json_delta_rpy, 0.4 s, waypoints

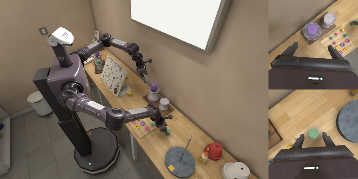R 662 -347 71, 48 -11 -87, -21 -98 0, 66. L 619 60 282, 32 -13 -94, -38 -93 0, 110. Base. Camera 313 -858 1034, 15 72 -68, 97 -24 -4

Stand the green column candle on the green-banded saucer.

{"right": {"position": {"x": 9.7, "y": -2.0, "z": -23.6}, "rotation": {"roll": 0.0, "pitch": 0.1, "yaw": 0.5}}, "left": {"position": {"x": 0.0, "y": 0.0, "z": 0.1}}}
